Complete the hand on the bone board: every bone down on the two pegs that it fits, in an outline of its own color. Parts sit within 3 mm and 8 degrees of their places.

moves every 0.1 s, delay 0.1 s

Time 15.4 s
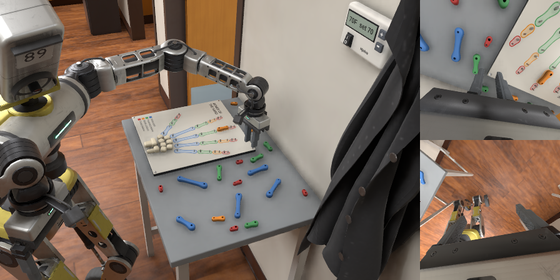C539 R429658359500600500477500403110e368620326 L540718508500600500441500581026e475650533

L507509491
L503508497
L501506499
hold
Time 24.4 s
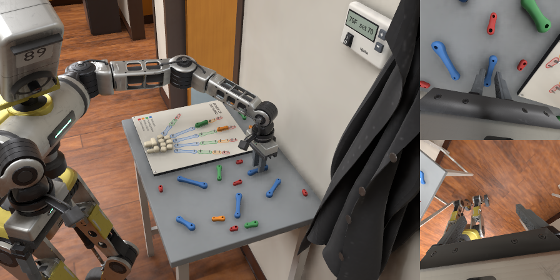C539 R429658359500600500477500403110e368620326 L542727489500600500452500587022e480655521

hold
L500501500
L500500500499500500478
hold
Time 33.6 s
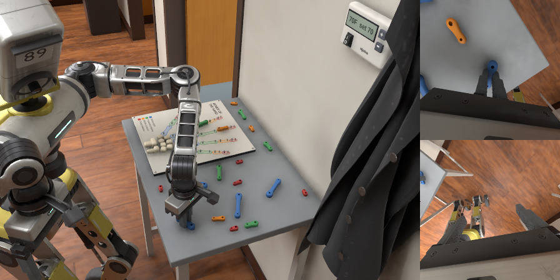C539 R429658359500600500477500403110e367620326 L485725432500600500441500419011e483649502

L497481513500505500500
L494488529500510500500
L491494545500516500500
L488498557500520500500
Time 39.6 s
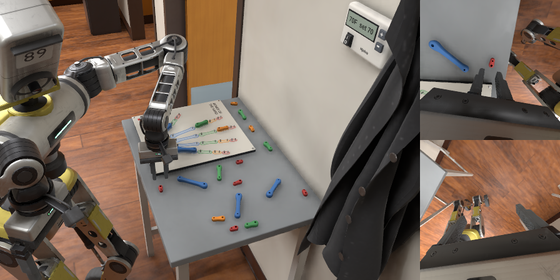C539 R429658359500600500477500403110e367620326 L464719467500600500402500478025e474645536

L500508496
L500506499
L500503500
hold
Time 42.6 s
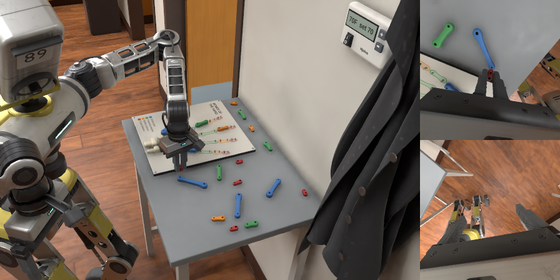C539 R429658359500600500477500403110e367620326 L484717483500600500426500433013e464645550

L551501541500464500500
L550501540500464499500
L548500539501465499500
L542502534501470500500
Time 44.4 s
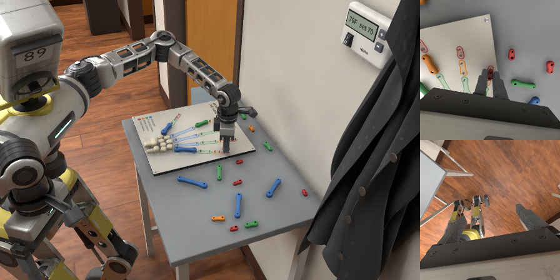C539 R429658359500600500477500403110e367620326 L516723509500600500496500400013e462648552

L500506500
L500506500
L500505500
L500503500
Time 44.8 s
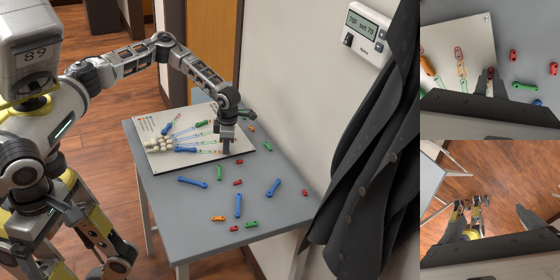C539 R429658359500600500477500403110e367620326 L516725509500600500496501400013e462649552

hold
hold
L500501500499500500510
L500501500499500500508
hold
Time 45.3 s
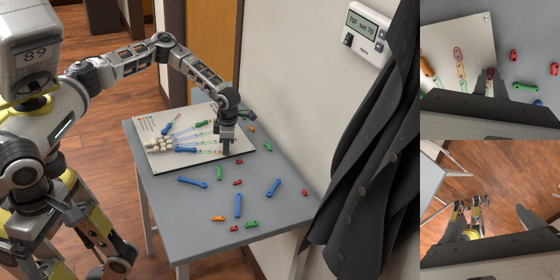C539 R429658359500600500477500403110e367620326 L516726509500600500496500400022e462649552

hold
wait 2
L500490500
L500480499
L501480494
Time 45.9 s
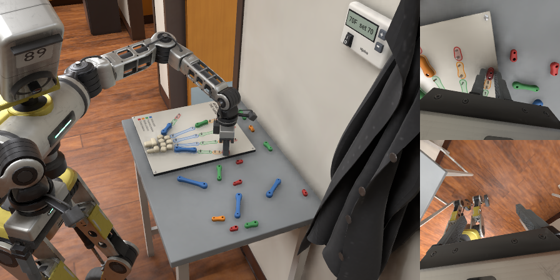C539 R429658359500600500477500403110e367620326 L516723509500600500496500400021e461648553

L503486487501498500500
L506491472501496500500
L509495456500495500507
L510499445500494501500
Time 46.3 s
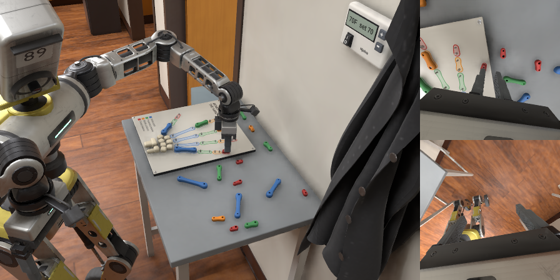C539 R429658360500600500477500403110e367620326 L518717500500600500500500400022e468646546

L511500440500492500500e528496455
L512500439500492500500
L512499438499492500500
L512500438499493500500
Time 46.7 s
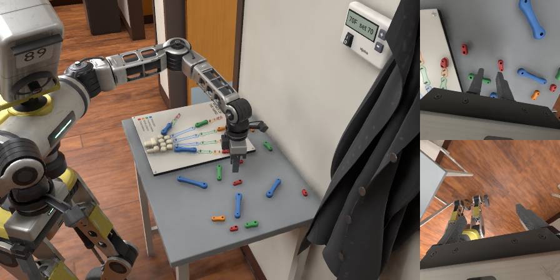C539 R429658359500600500477500403110e367620326 L523717474500600500511500401028e479646524

L512500439500493500500
L512500439500493499500
L511501441500493499500
L510502449500493499500
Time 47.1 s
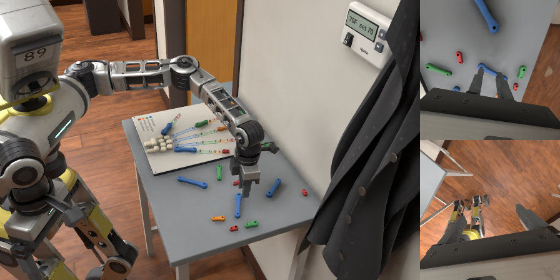C539 R429658359500600500477500403110e367620326 L529717447499600500522500403028e483649498

L508504459500495499500
L505507475499497499500
L503509488
L502508496500499500500
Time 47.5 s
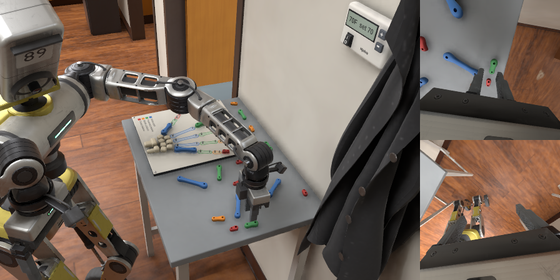C539 R429658359500600500477500403110e367620326 L531719432500600500529500404028e481653482

L501506499
hold
L501501501
hold
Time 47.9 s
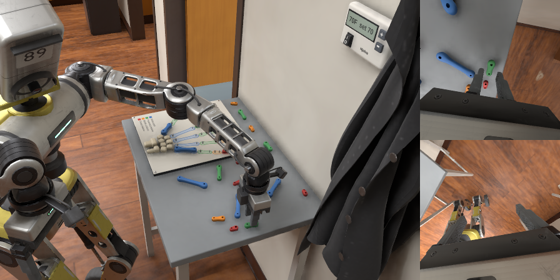C539 R429658359500600500477500403110e367620326 L532722431500600500530500404028e481654481

L500500500
L500501500
L500507500
L500513500
L500515500
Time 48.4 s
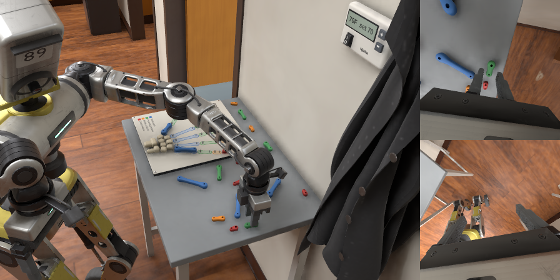C539 R429658359500600500477500403110e367620326 L532724431500600500530500404028e480656480

L500513500
L500508500
L500504500
hold
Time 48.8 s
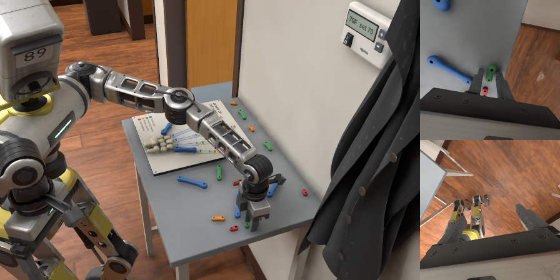C539 R429658359500600500477500403110e367620326 L532728431500600500530500404028e480658479

hold
L500500500500500500472
hold
hold
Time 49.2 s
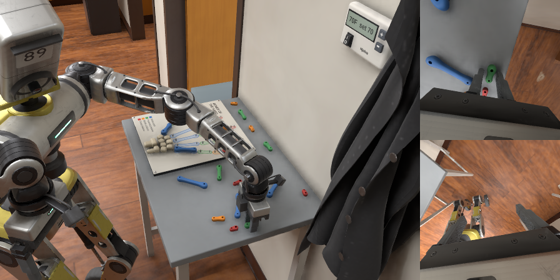C539 R429658359500600500477500403110e367620326 L532728431500600500530500404015e480658479

hold
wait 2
L500487500
L500475501500501500500
L498473505500503500500
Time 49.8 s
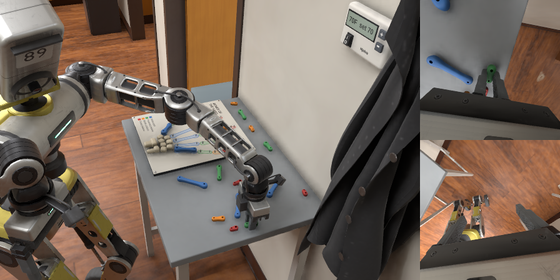C539 R429658359500600500477500403110e367620326 L532725432500600500529500404014e481655481

L493481512500506500500
L487488526500513500500
L480494539500521500500
L474498550500526501500
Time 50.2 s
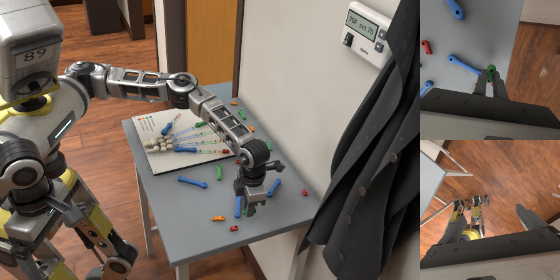C539 R429658359500600501477501403110e367620326 L528717440501600500515500401014e483649499

L471500555500529501500
L470500557500530501500e487490565
L470500558500531501500
L470500558500531501500
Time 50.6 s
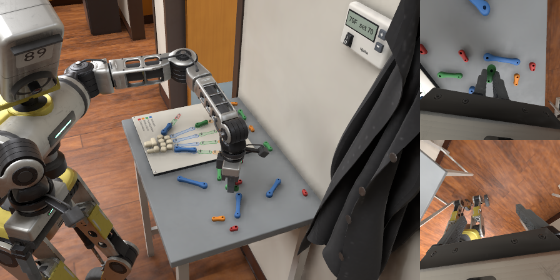C539 R429658359500600501477501403110e367620326 L515717463501600500472500404014e478645527

L470501558501531501500
L470501558501531500500
L470501558500530500500
L470500558500530501500
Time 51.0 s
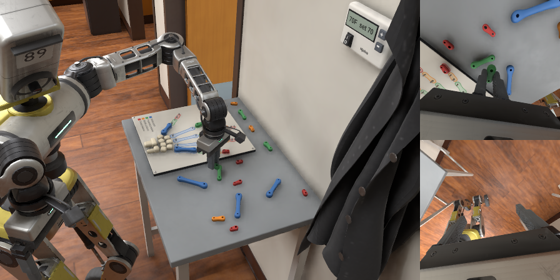C539 R429658359500600501477501403110e367620326 L502717488501600500432500427014e462646552

L471500558501530501500
L471501558501530500500
L470501557501531500500
L470500557501531501500
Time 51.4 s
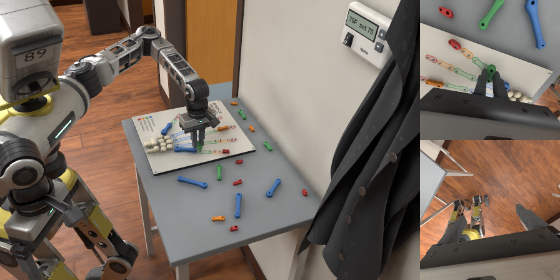C539 R429658359500600501477501403110e367620326 L488717513501600500407500465014e438650569

L471500557500530501500
L471500557500530500500e435515512
L471500556501530500500e437517506
L475502548501526500500
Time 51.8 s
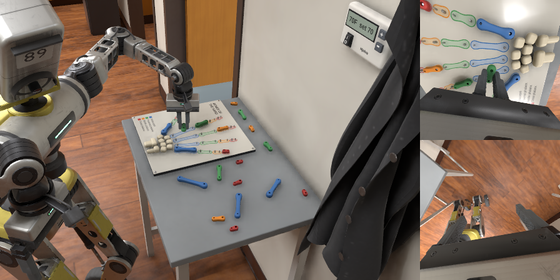C539 R429658359500600501477501403110e367620326 L475717538501600499400501509014e409657574

L480505539501521501500
L487508526501514501500
L494509513500507500500
L498508505500503500500
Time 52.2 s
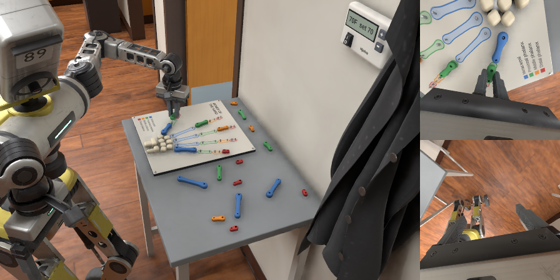C539 R429658359500600500477500403110e367620326 L467719552500600500407500536014e399658573

L500506502
L500504500
hold
hold
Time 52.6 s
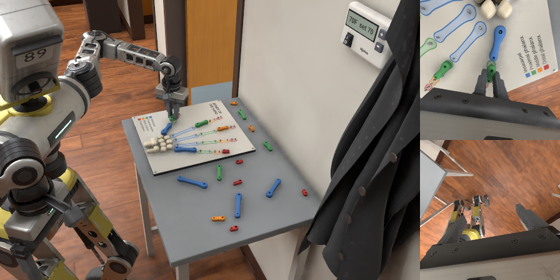C539 R429658359500600500477500403110e367620326 L467722553500600500407500537014e399658574

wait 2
L500502499
L500504499
L500505500
L500505500
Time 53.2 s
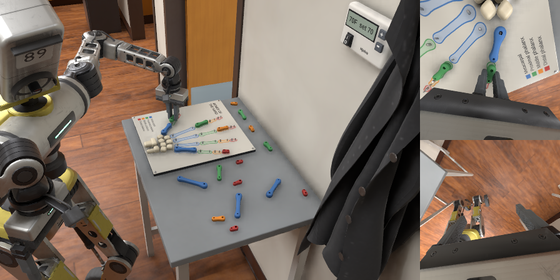C539 R429658359500600500477500403110e367620326 L467723553500600500407500537014e399658574

L500505500
L500506500
L500505500
hold
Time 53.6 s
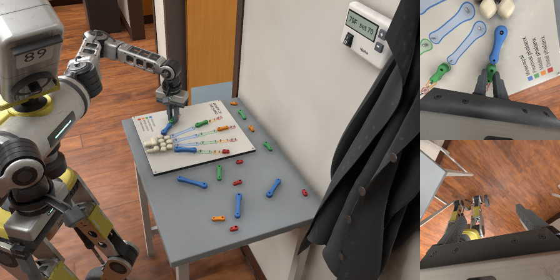C539 R429658359500600500477500403110e367620326 L467725553500600500407500537014e399658574

L500501500
hold
hold
L500501500500500500510
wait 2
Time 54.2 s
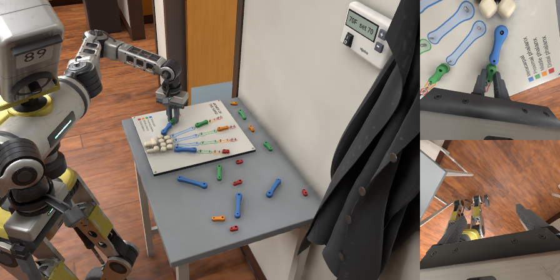C539 R429658359500600500477500403110e367620326 L467726553500600500407500537024e399658574

hold
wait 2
L500490500e499503499
L501481499e498505499
L503481495500499500500e502503500
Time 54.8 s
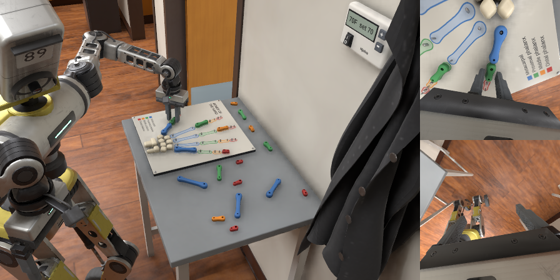C539 R429658359500600500477500403110e367620326 L467722553500600500407500537024e399659573

L505486489e509499501
L513491475500498500500
L521495461500497500500
L527498452500496500500
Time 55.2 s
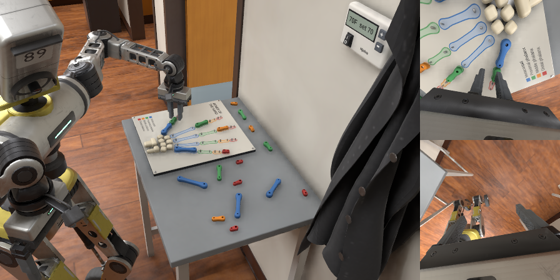C539 R429658360500600500477500403110e367620326 L473717542500600500406500534024e409657574

L528500447500496500500
L528500446499496500500
L529500446499496500500
L529500446500496500500
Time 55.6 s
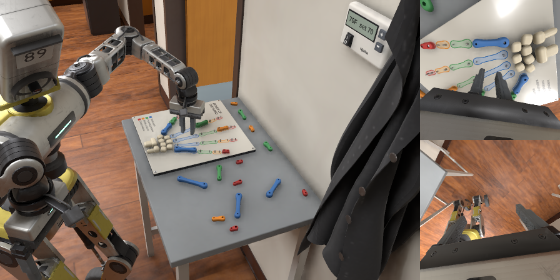C539 R429658359500600500477500403110e367620326 L486717519500600500404500528024e435651570

L529500446500496500500e559486468
L529500446499496500500e555486462
L530499446499496499500
L529499446500496499500
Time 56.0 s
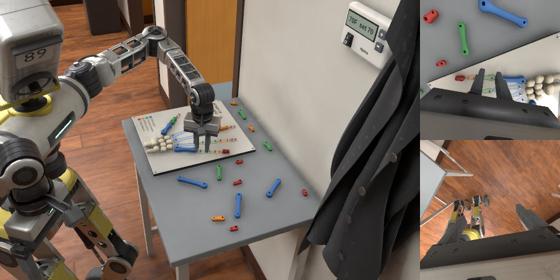C539 R429659359500600500477500403110e367620326 L499717496500600500402499522024e460646554

L529500445500496499500
L529500445499496500500
L529500446499496500500
L528500447500496499500
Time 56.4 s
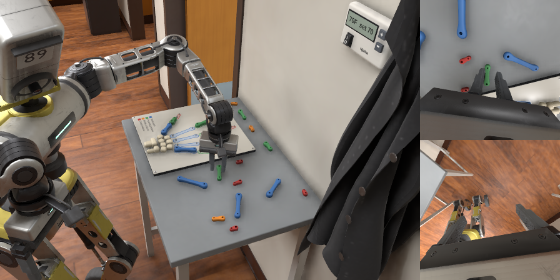C539 R429658359500600500477500403110e367620326 L512717472499600500401499516024e476645532

L528500448500497499500
L524502455500497499500
L519505465
L512507479499499500500
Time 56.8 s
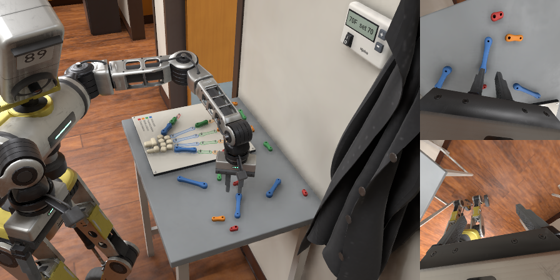C539 R429658359500600500477500403110e367620326 L522718452500600501401500511024e483648510

L506508490499499500500
L503508497
L501506499
hold
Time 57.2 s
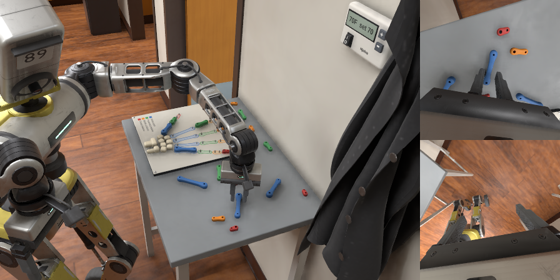C539 R429658359500600500477500403110e367620326 L524721449500600500401500510024e483650507

L501501501
hold
hold
L500506500
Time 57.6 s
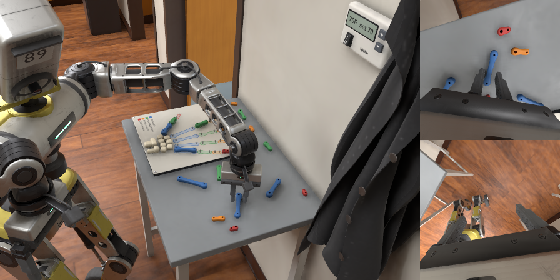C539 R429658359500600500477500403110e367620326 L524722450500600500401500510024e483650507

L500513500
L500515500
L500513501
L500509501
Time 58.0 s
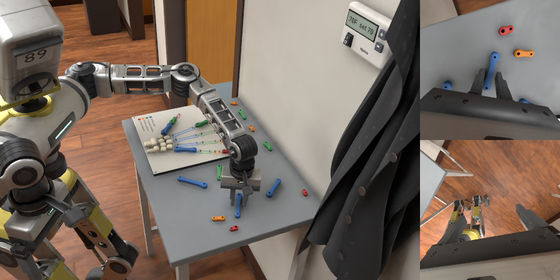C539 R429658359500600500477500403110e367620326 L524727450500600500401500510024e483653506

L500504500
hold
L500501500501500500476
hold
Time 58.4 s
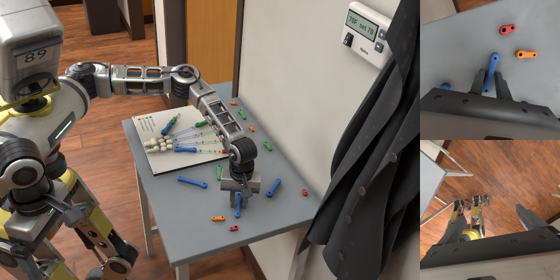C539 R429658359500600500477500403110e367620326 L524728450500600500401500510016e483654506

hold
hold
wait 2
L500487500
L499475500
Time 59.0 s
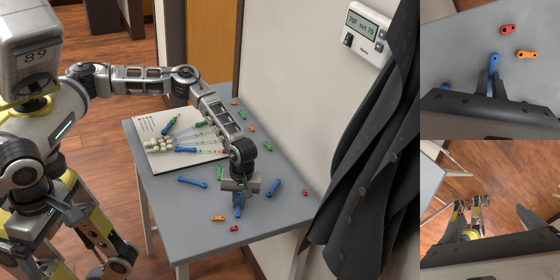C539 R429658359500600500477500403110e367620326 L524727450500600501401500510011e483653506

L497473504500497499500e499481509
L494480511500492500500
L487488525499481500500
L480494539500471500500
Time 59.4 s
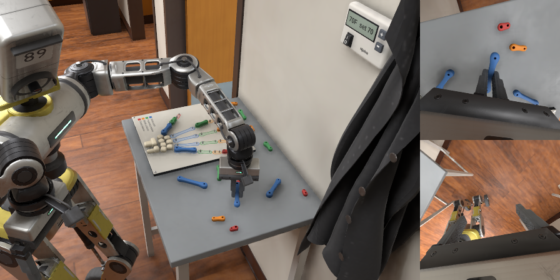C539 R429659359500600501477501403110e367620326 L521718455501600500400501496011e482646514

L475498548500465501500
L472500552500461501500
L471500553500460500500
L470500553500460501500
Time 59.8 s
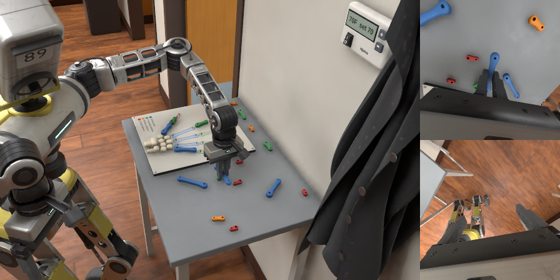C539 R429658359500600501477501403110e367620326 L509717477501600500418501443011e473644537

L471500554500459501500
L471500554501459501500
L471500554501460501500e456504543
L471501553500460500500e451506539
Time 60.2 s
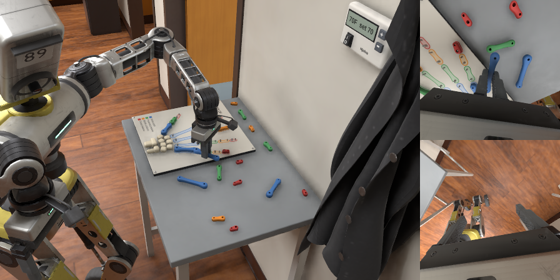C539 R429658359500600501477501403110e367620326 L496717500500600500466500406011e455646558

L471500553500460500500
L472500551501461501500
L476503544501467501500
L481505535500474501500
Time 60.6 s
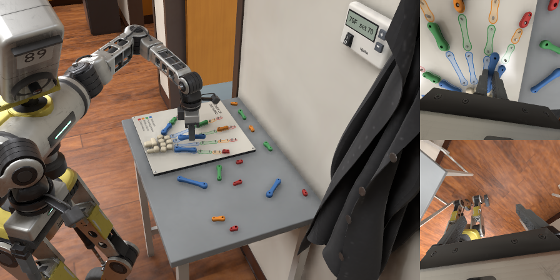C539 R429658360500600500477500403110e367620326 L484717522500600500521500402011e432652571

L488507523500483500500
L495509512501491500500
L499509504
L500506501
